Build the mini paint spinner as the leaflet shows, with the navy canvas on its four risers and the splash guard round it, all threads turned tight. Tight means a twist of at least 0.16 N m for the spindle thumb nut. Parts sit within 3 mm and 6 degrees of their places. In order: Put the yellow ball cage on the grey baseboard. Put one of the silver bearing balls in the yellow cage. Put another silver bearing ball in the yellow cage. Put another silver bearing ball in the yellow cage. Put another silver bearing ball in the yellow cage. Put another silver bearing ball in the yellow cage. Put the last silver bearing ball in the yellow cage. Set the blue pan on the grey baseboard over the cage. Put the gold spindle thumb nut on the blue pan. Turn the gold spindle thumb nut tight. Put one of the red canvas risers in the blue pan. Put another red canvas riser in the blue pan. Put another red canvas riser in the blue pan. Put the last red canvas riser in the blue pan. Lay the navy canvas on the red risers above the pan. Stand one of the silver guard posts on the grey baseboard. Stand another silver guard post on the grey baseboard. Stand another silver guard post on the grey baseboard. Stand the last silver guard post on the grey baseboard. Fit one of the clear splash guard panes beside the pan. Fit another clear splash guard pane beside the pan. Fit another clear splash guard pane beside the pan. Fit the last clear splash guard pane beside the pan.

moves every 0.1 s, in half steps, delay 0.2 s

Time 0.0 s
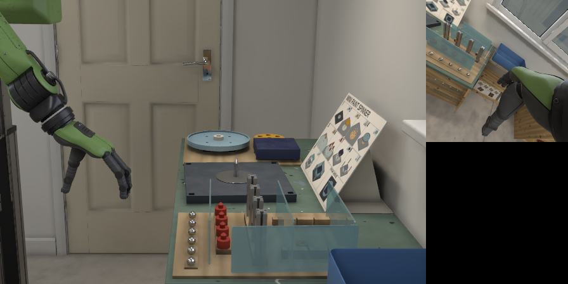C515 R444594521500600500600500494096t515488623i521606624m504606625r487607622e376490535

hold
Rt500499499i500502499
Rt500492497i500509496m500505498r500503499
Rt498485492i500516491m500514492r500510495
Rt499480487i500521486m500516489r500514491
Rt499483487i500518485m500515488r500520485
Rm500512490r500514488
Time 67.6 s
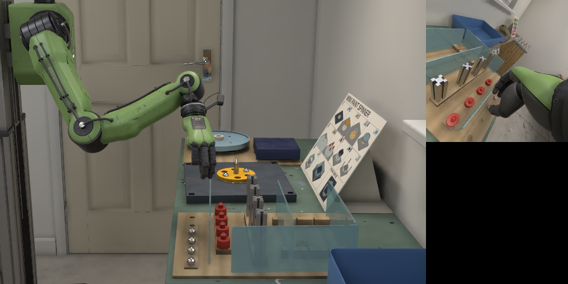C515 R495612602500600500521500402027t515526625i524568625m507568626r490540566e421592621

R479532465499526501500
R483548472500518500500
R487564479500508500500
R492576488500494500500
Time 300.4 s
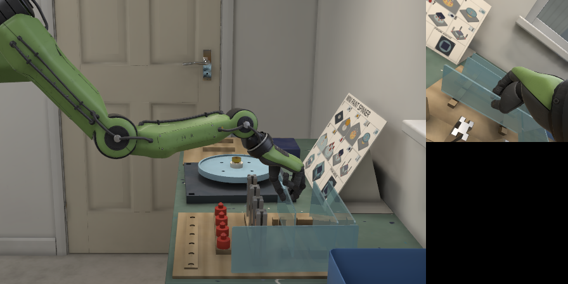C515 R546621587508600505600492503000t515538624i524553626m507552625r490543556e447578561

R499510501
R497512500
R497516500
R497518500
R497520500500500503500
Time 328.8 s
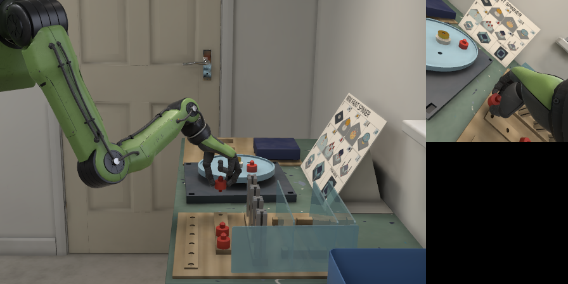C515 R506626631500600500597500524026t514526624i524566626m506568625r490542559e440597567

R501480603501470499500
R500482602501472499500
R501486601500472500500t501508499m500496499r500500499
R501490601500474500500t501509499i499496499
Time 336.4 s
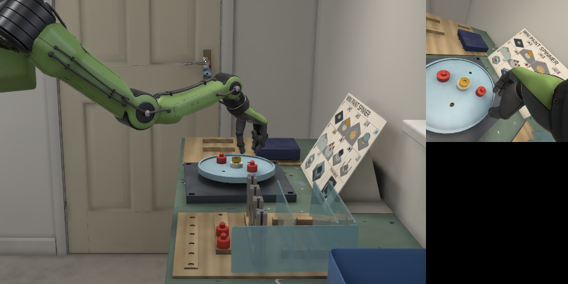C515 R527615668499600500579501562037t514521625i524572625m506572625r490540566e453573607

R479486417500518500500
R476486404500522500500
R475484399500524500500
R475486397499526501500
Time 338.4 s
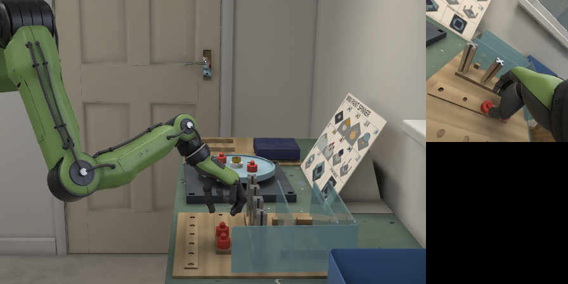C515 R507631587500600500599500489037t514521625i524572625m506572625r490540566e429595539

hold
hold
R500512500500498500500
R501528499501494499500
R500540500501490499500
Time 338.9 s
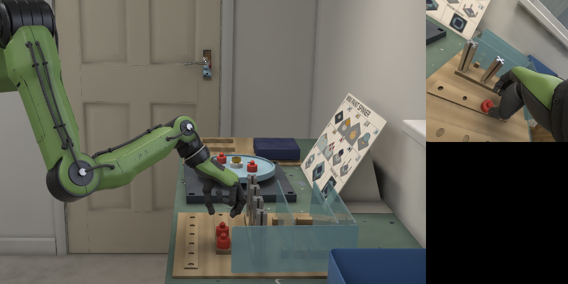C515 R507631587500600500599500489037t514521625i524572625m506572625r490540566e429595539

R499544499500490500500
R499536499500492500500
R500526500500494500500
hold
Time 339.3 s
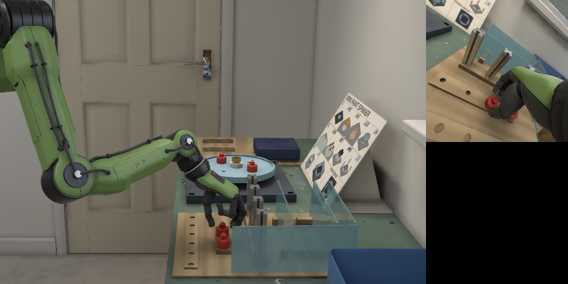C515 R507640587500600500600500495037t514521625i524572625m506572625r490540566e426596539

R500504500
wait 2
Rt501505500i499496500m500496500
Rt501506500i499495500
Rm500495500
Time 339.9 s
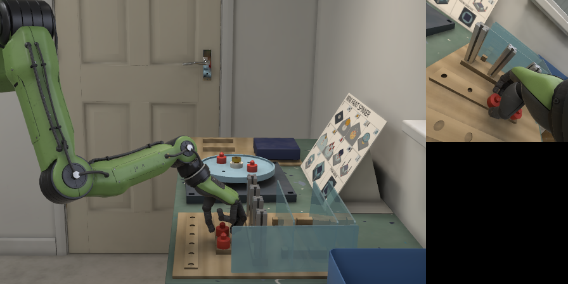C515 R507642587500600500600500497037t514521625i524572625m506572625r490540566e425596539

Rt500505500i500495500m500495500
Rt500500499i501500500
Rt500504499i500499500m500499500
Rt501509498i499498499m500498499r500500498
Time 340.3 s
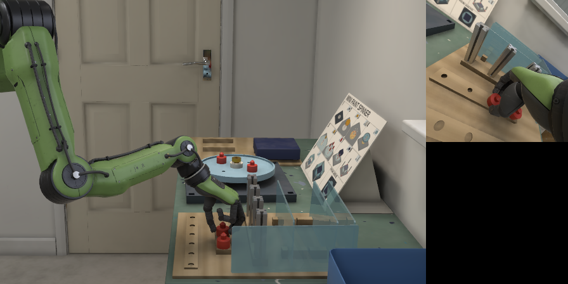C515 R507642587500600500600500497027t515525625i523568625m506568625r490540566e425596539

Ri499497499r500500497
Rt500507499
Rr500500497
Rm500497499r500500497
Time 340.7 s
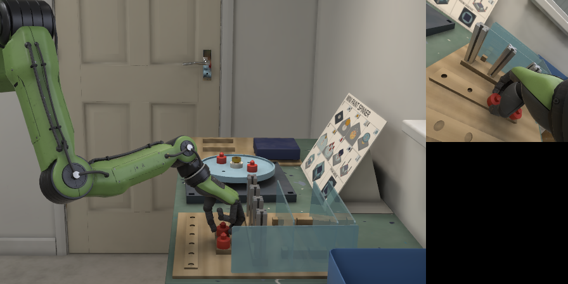C515 R507642587500600500600500497026t515527624i523568625m506568626r490541564e425596539

hold
Rr500501497
R500496500t500507498
R500480500500504500500
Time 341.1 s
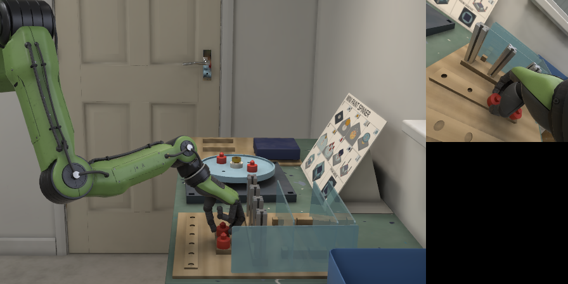C515 R507642587500600500600500497026t515526625i523568625m506567625r490541560e425596539

R500462503500508500500m500496498r500501499
R500446508500508500500i500496499r500501499
R500438518t500508499r500501499
R501436537500496500500
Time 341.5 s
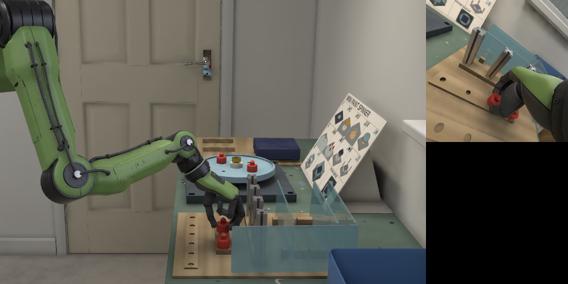C515 R507639587500600500600500495026t515527624i523568625m506568625r490542558e427596539

R500442554500488500500
R499454565500480500500r500500499
R500468572500474500500t501509498
R501478579499470501500
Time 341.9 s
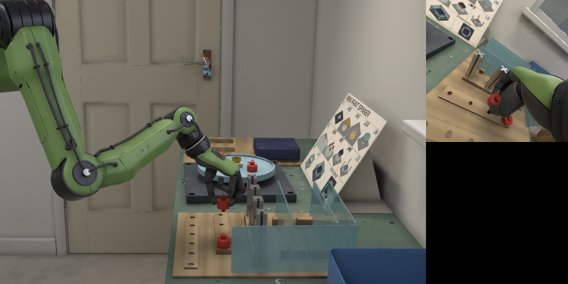C515 R507625594501600500600499496026t515527625i524567625m506567625r490543557e431596544

R502484589500466500500
R502488595500466500500
R500492599500466500500
R500498599500466500500
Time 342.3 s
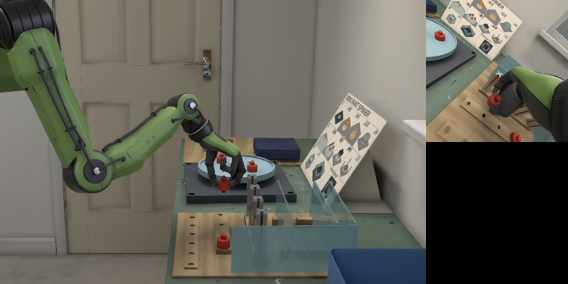C515 R507620608500600500599500515026t515527625i524567625m506567625r490543556e433598560

R500502602501466499500
R500502602501468499500
R500502605500468500500
R500504605500470500500
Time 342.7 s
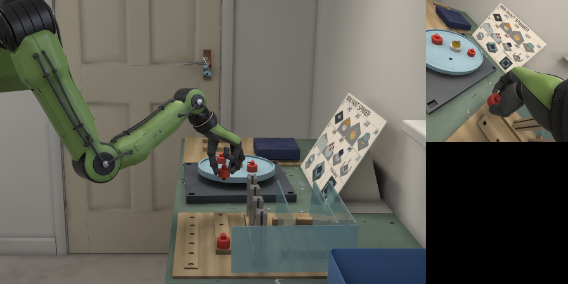C515 R508619632500600500590500543026t515527625i524567625m506567625r490543556e433597578

R501504603501472499500
R500506602501474499500
R498508600500476500500
R499512595501480501500
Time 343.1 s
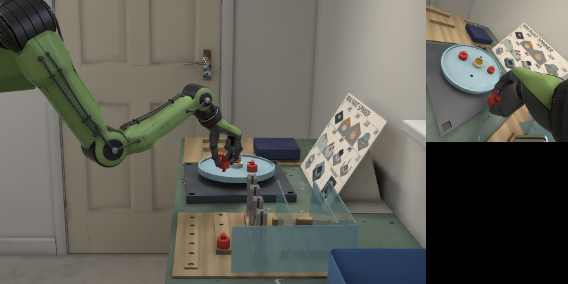C515 R508620652500600500580500560026t515527625i524567625m506567625r490543556e436592595

R499516586501484499500
R499516562501488499500
R499514538501492499500
R499508520
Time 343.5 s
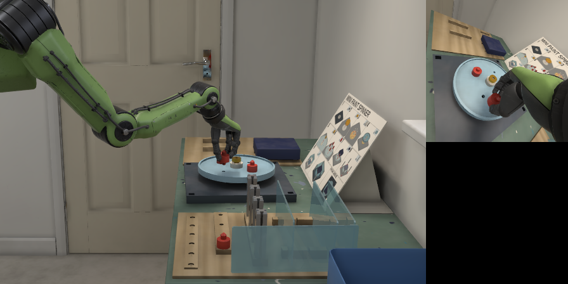C515 R508622673500600500568501573026t515527625i524567625m506567625r490543556e440583608

hold
hold
hold
hold
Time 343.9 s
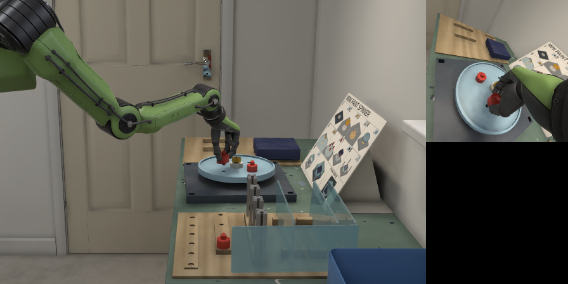C515 R508624680500600500564500577026t515527625i524567625m506567625r490543556e441580611

hold
hold
hold
R501500499
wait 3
R499514499501504501500
R500526497504506502500
R500530497
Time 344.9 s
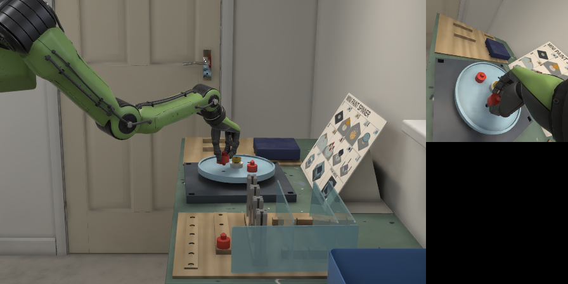C515 R509624680501600500565499576026t515527625i524567625m506567625r490543556e441580611

R500524500
R499520499500502500500
R499516499
R500510500
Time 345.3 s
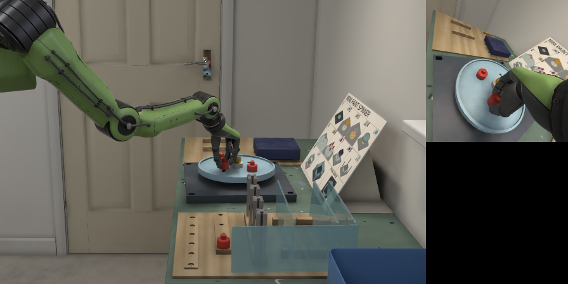C515 R509630680500600502567499574026t515527625i524567625m506567625r490543556e440581610

hold
hold
hold
Rt501505499i500498500m500498500
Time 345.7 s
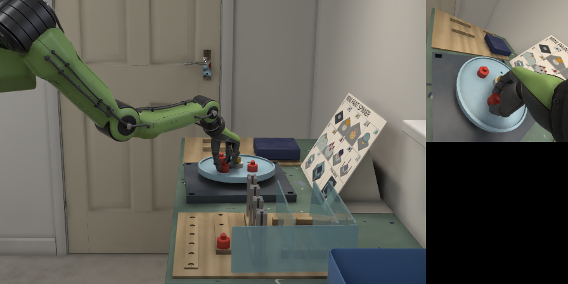C515 R509632680500600502567499574025t515527625i524567625m506567625r490543556e440581610

Rt500501500i500499500m500499500
Rt500498500i500501500m500501500
Rt500497500i500503500m500503500
Rt500496500i500504500m500504500
Rt500496500i500504500m500504500
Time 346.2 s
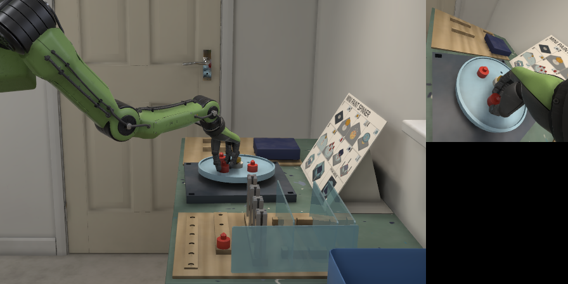C515 R509632680500600502567499574027t515526625i524568625m506568625r490543556e440581610

Rt500496500i500502500m500502500r500499504
Rt500498500r500499505
Rr500499505
Rr500499505
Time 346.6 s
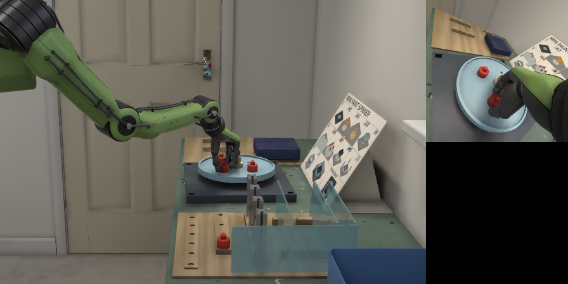C515 R509632680500600502567499574035t515522625i524572625m506572625r490543557e440581610

Rr500499504
Rr500499503
hold
Rr500500501
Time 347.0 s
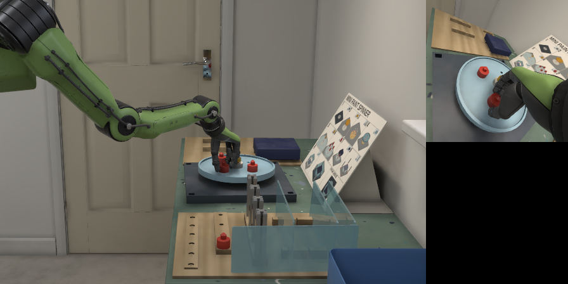C515 R509632680500600502567499574037t515520625i524572625m506573625r490541564e440581610

hold
R500490500500500500500
R500470500
R500454497
R500448492
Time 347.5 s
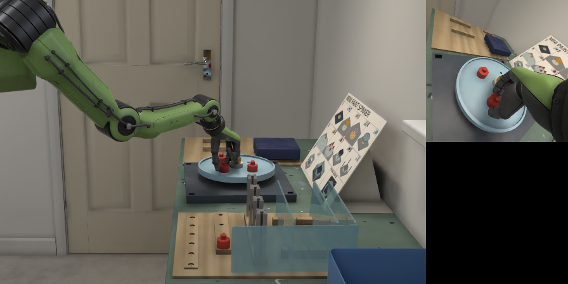C515 R509630680500600502567499574037t515520625i524572625m506573625r490540566e440581610

R499456477500502500500
R499468460500506500500
R499478439499512501500
R499484418499518501500
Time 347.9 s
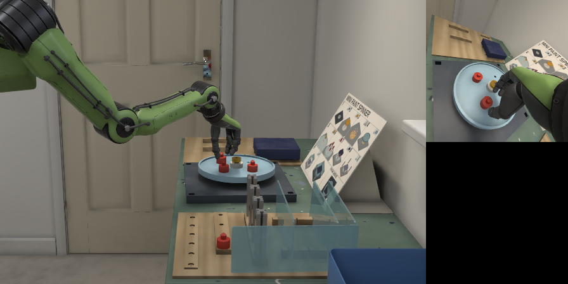C515 R508621676500600502568498573037t515520625i524572625m506573625r490540566e440582609

R500488404500522500500
R500490398500524500500
R500492398499526501500
R500492395499528501500
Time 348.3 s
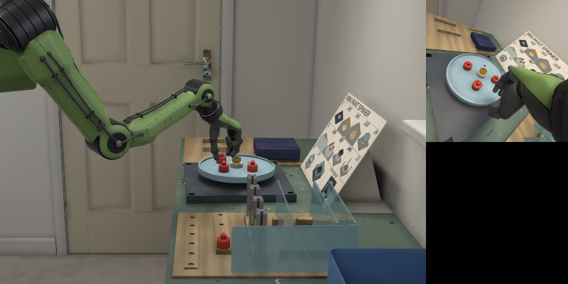C515 R508617661500600502576498565037t515520625i524572625m506573625r490540566e436590599

R500492395499530501500
R500492395499532501500
R500492395499534501500
R500494398499534501500
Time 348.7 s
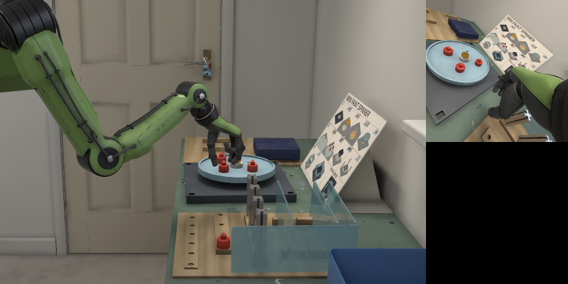C515 R508615636500600502589499545037t515520625i524572625m506573625r490540566e434596583

R501496402499534501500
R501502405499536501500
R500506409499536501500
R501506414499534501500
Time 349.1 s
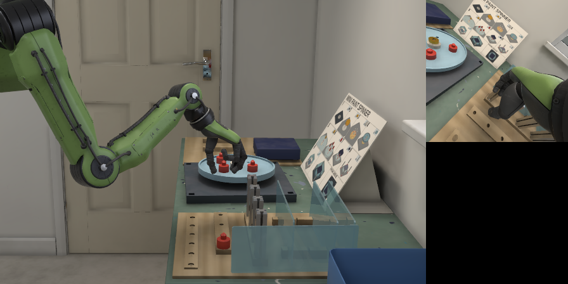C515 R508614615500600501598499520037t515520625i524572625m506573625r490540566e435598566

R502506418499534501500
R500508422499536501500
R499510426499536501500
R500512428499534501500
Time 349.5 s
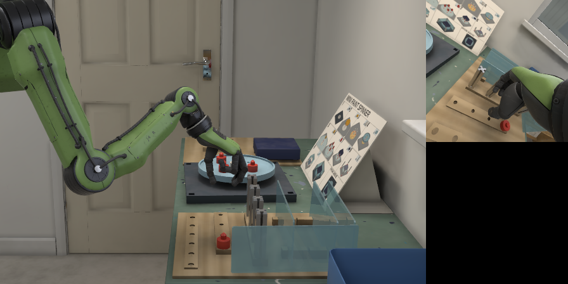C515 R508616597500600501600500494037t515520625i524572625m506573625r490540566e435596550

R501516435500532500500
R500522443500528500500
R500534449500522500500
R500548449499516501500
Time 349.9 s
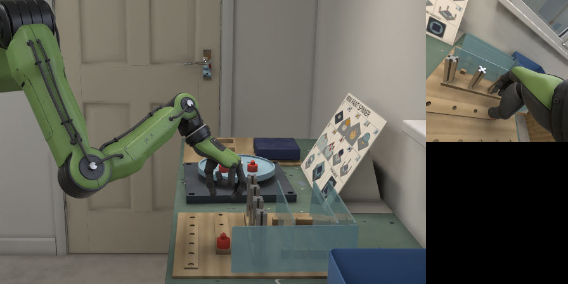C515 R508619582500600500595500469037t515520625i524572625m506573625r490540566e435592538

R498550456499512501500
R499542466500508500500
R500528479
hold
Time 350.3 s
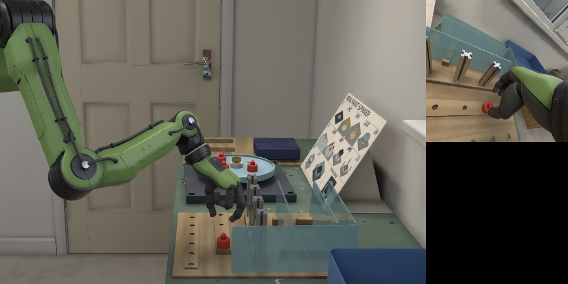C515 R507629572499600500591500458037t515520625i524572625m506573625r490540566e432590531

hold
hold
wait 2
R500512500500494500500
R500526503500490500500
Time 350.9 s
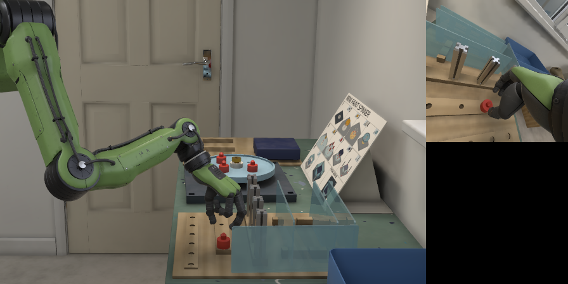C515 R507631570500600500590500457037t515520625i524572625m506573625r490540566e431590529

R499540501500486500500
R499546501500482500500
R499538501500484500500
R500526500501490499500
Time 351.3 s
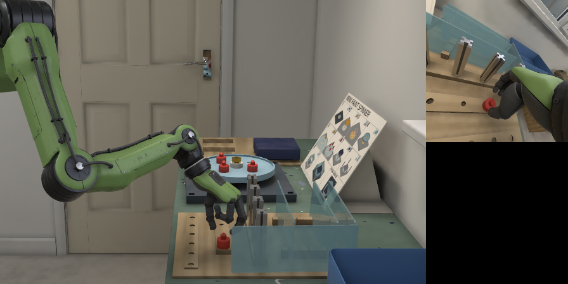C515 R507635571500600500592500462037t515520625i524572625m506573625r490540566e429591529

R499514499
R497504500500498500500
hold
R501500501
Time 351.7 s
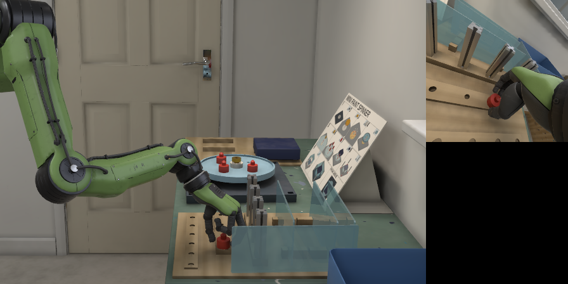C515 R507642570500600500596500471037t515520625i524572625m506573625r490540566e427591528

hold
R500500500t500506500i500496500m500496500
Ri500495500m500495500
Rt500506500i499495500m500495500
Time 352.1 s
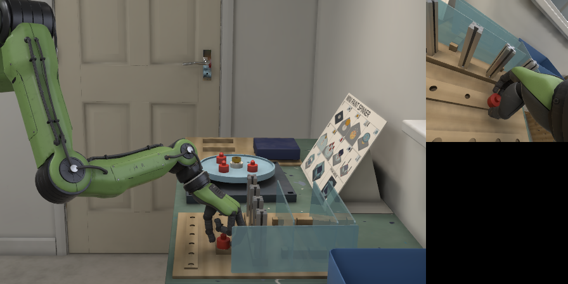C515 R507642571500600500596500471037t515520625i524572625m506573625r490540566e427591529

Rt500506500i499495500m500495500
Rt500501500i500495500m501500500
Rt500505498i500499499m500498499
Rt501509497i500498499m500497498r500500498
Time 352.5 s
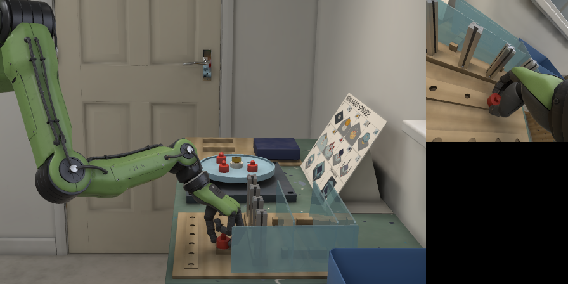C515 R507642571500600500596500471027t515526625i524567626m506568626r490540566e427591529

Ri499498499r500500497
Rt501506499m500497499
Rr500500497
Rr500500497
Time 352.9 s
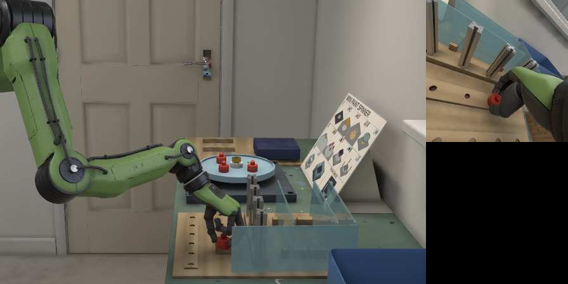C515 R507642570500600500596500471026t515527624i524567625m506568625r490540565e427591529

Rt500506499
Rr500501498
R500496500
R500480500500508500500
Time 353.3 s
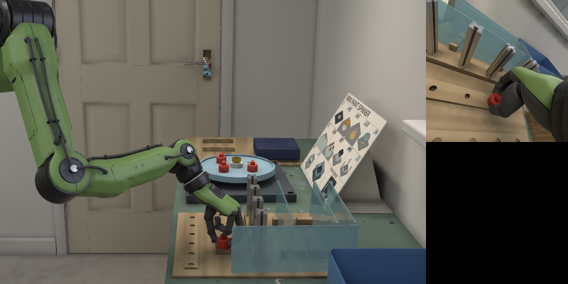C515 R507642570500600500596500471026t515527624i524567625m506568625r490541561e427591529

R501460501500516500500
R501436501500524500500r500501499
R500420500500530500500
R500414500500534500500t501507498m500496499
